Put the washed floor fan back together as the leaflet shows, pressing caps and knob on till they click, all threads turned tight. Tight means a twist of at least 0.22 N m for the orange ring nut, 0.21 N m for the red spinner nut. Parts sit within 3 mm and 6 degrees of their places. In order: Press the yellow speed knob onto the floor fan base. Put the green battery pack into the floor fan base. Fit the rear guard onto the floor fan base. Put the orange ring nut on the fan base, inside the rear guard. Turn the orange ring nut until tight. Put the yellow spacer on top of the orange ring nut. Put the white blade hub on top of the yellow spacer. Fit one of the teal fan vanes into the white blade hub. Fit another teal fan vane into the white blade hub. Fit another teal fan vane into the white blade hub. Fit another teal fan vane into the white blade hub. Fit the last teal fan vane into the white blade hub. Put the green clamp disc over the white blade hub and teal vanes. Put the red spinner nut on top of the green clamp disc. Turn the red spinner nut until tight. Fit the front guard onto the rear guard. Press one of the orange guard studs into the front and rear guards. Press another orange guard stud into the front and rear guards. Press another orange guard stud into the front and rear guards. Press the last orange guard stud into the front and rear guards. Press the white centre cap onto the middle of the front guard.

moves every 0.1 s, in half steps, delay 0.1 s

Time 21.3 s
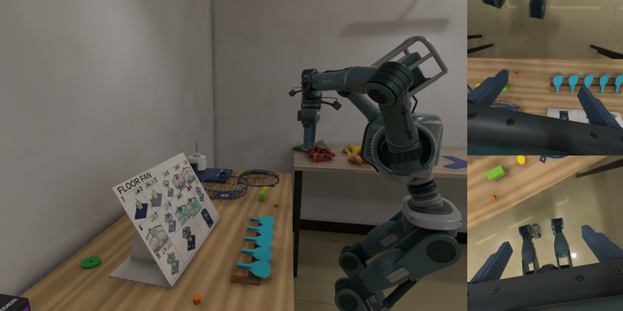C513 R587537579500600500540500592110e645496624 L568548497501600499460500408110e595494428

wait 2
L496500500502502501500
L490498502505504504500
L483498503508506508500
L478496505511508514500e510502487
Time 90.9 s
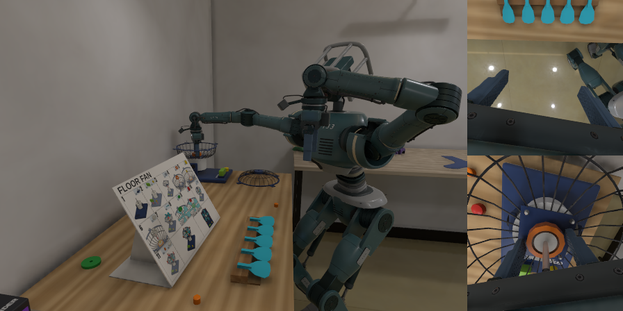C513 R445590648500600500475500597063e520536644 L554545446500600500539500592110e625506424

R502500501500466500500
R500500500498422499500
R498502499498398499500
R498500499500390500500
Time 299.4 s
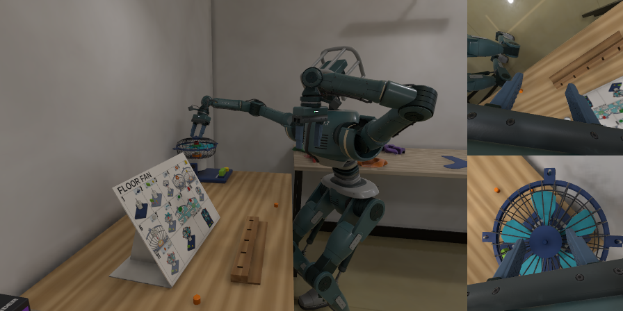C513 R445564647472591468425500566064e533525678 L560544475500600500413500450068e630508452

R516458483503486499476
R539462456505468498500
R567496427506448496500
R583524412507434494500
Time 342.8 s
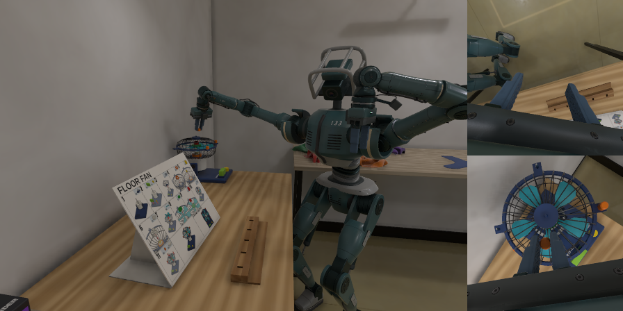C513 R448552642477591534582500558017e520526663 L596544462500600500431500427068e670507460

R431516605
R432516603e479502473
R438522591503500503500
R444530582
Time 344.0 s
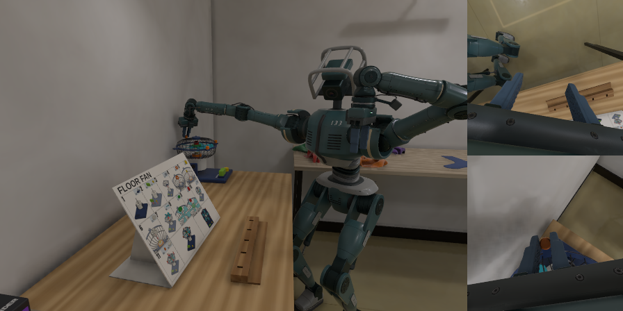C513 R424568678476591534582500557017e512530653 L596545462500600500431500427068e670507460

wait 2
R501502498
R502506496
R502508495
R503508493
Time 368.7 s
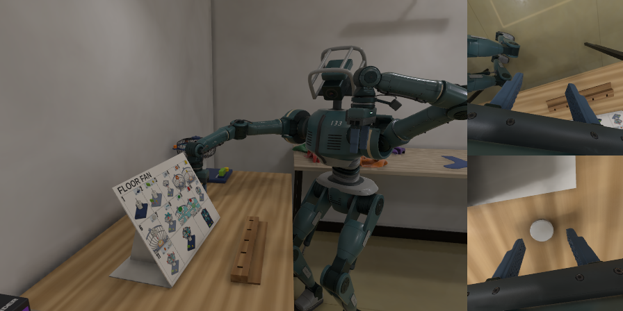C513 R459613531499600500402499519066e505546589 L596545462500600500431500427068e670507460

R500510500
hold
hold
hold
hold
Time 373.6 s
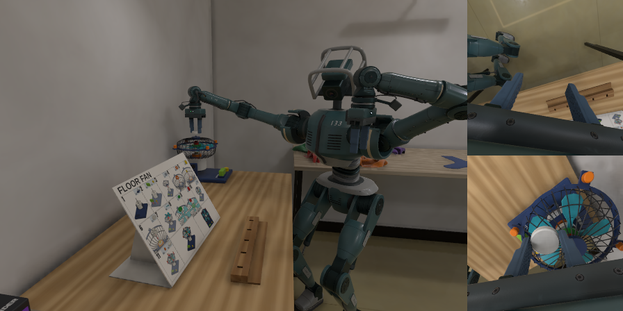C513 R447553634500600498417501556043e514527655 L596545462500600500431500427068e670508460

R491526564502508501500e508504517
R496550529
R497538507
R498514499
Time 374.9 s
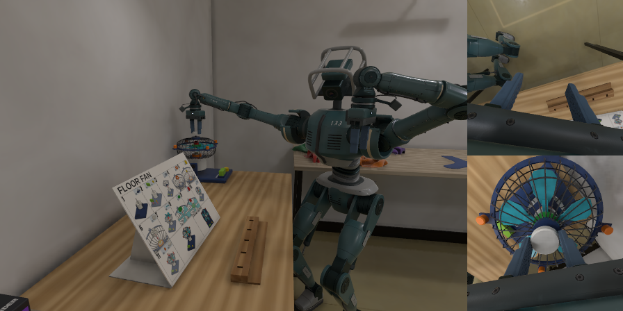C513 R445559648500600499420501560043e516528659 L596545462500600500431500427068e670508460

R495508502501500498500
R496508500
R498510499
R500510500
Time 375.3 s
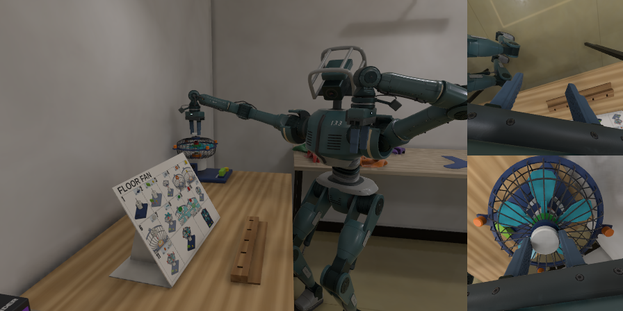C513 R445560648501600499420501560043e515528658 L596545462500600500431500427068e670508460

R501510503
R500510500
R500508500
hold
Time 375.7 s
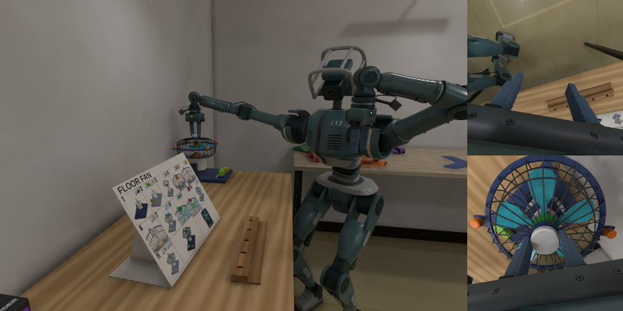C513 R445562648501600499420501560043e515529659 L596545462500600500431500427068e670508460

R500500500
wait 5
R500502500
R500506500
R500510500
R499514502
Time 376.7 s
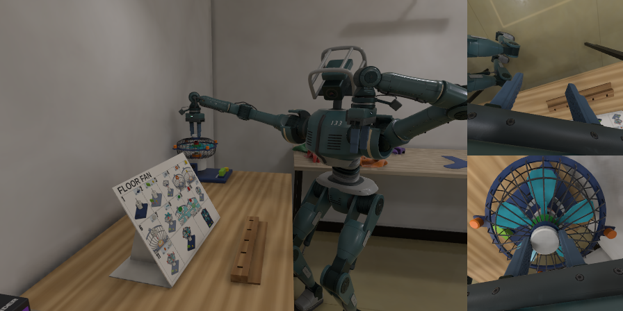C513 R445562648500600500420501560043e515530659 L596545462500600500431500427068e670507460

R499520502
R499524502
R499530502
R499534502
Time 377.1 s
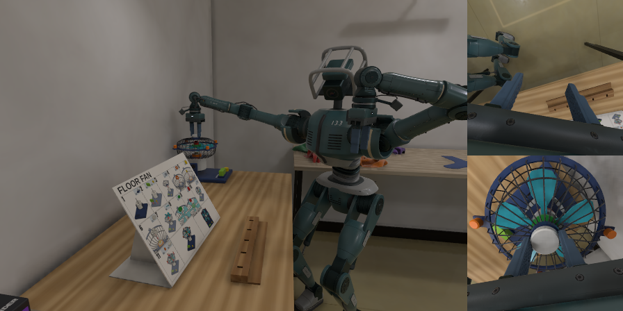C513 R445562648500600500420500560043e515530659 L597545462500600500431500427068e670507460

R499536502
R499542502
R499546502
R497504501499500497500
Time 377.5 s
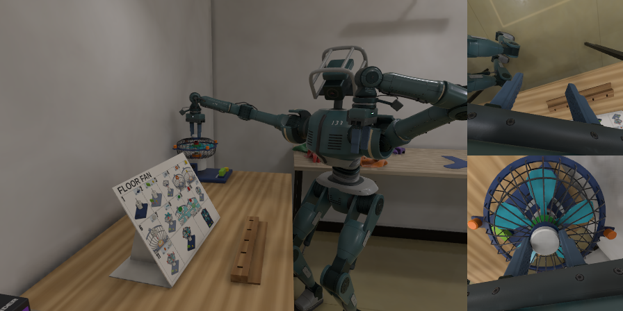C513 R445563648499600500420499560043e516530659 L597545462499600500431500427068e670507460

L493500501
R498504499
hold
hold
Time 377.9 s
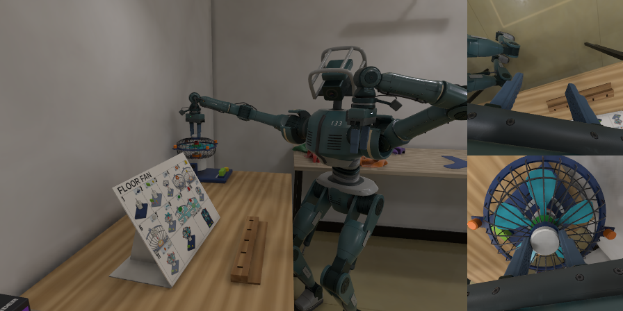C513 R445563648500600500420500560043e516530659 L596545462500600500432500427068e670508460

hold
R501500498499500497500
R501498498
R501496498
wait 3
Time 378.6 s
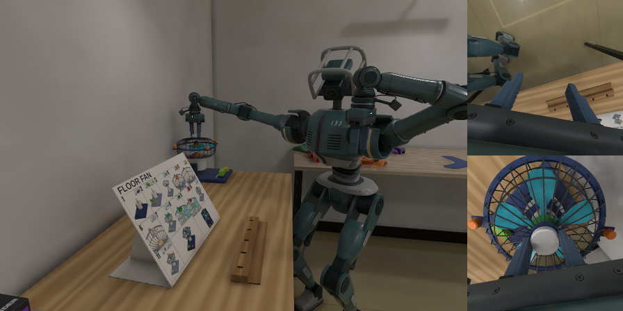C513 R445563648500600500420500560043e516530659 L596545462500600500431500427068e670508460

hold
R500500500500500500500
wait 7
R500500500500500500516
hold
hold
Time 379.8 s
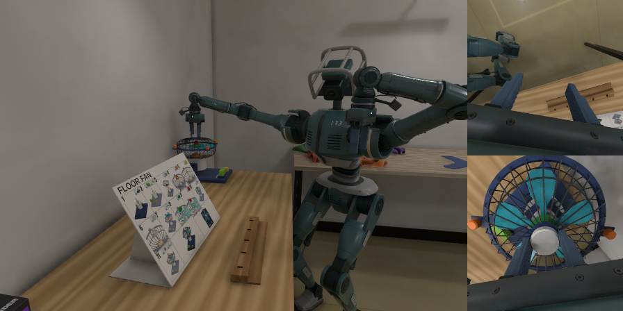C513 R445563648500600500420500560047e516530659 L596545462500600500431500427068e670508460

hold
R501494498
R505466493499496497500
R515442480499486497500
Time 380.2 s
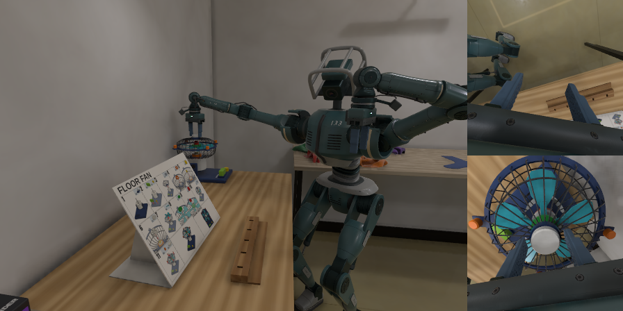C513 R445562648500600500420500560059e516530659 L596545462500600500431500427068e670508460

R536444448498462499500
R556460422498442499500
R567474409500432500500e516496523
R569478404500428500500e515488515
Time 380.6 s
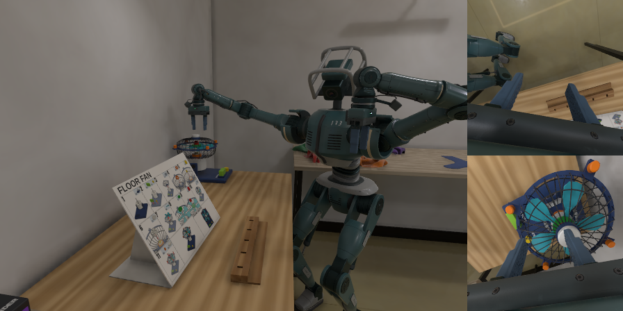C513 R454551636501600500405501532059e516528660 L596545462500600500431500427068e670508460

R572480403498428499500e510484507
R570482406496430498500e503484497
R568482406498430499500
R563482412498434499500
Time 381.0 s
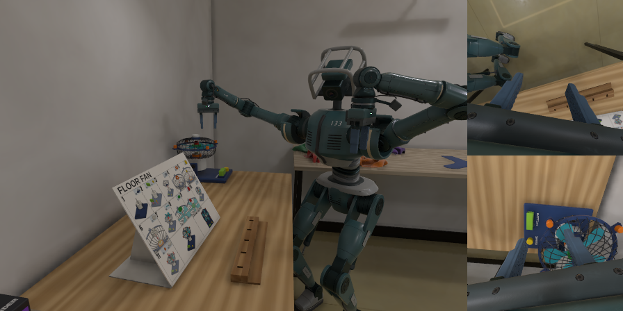C513 R469546616500600500402500480059e519525662 L596545462500600500432500427068e670508460

R551486431499448497500
R534492452499464497500
R518496475
hold
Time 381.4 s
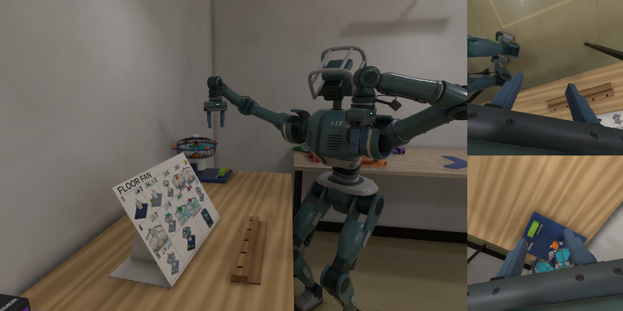C513 R478544603501600500415500448059e517522658 L596545462500600500431500427068e670508460

hold
R500502500500498500500
hold
R500500500500500500500
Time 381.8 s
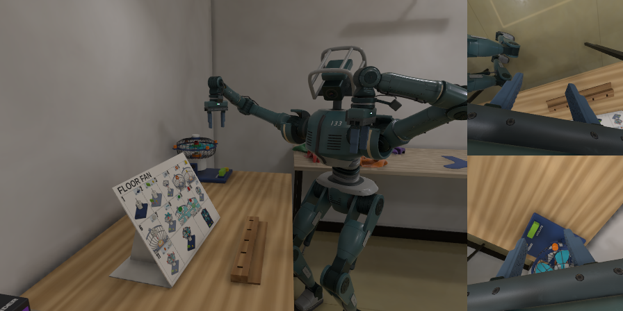C513 R478544602501600500415500447059e517521658 L596545462500600500431500427068e670508460

hold
hold
hold
hold
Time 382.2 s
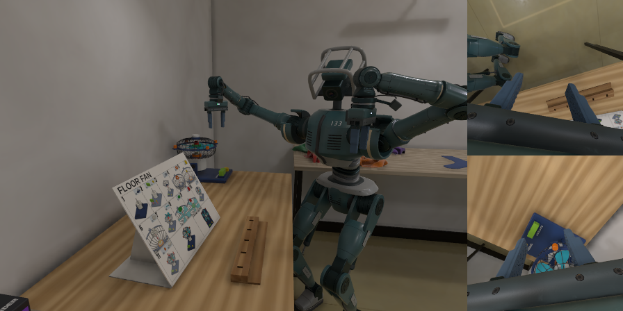C513 R478544602501600500415500448059e517522658 L596545462500600500431500427068e670508460

hold
hold
hold
hold
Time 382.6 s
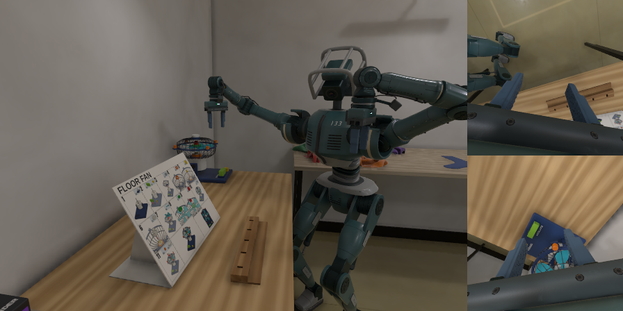C513 R478544602501600500415500448059e517522658 L596545462500600500431500427068e670508460

done
